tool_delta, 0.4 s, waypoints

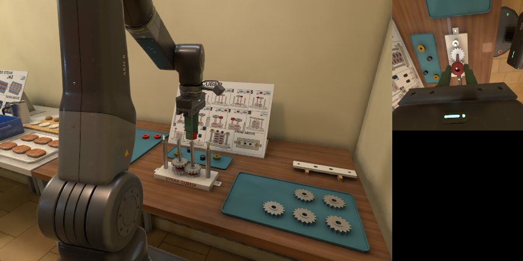R -16 275 674, 0 100 0, -39 0 -92, 31. Base. Camera 443, 0 37 93, 100 1 0

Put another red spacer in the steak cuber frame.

R501500548500501499490 B500500500
